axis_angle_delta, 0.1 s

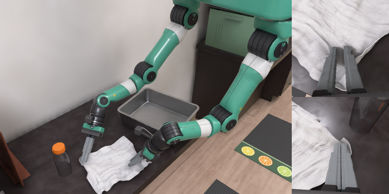R 595 -105 756, 62 41 -67, 56 -83 0, 0. L 452 25 756, 35 -48 -80, -81 -58 0, 12. Base. Camera 814 588 1524, -50 -66 -56, -80 60 0

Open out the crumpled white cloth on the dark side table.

right position: -1.4 0.4 -0.4; rotation: -0.48 0.87 -0.08 0.4; gripper: 0.5
left position: -3.0 0.4 -0.2; rotation: 0.24 0.40 -0.88 1.2; gripper: 1.2
base: 0.0 0.0 0.0
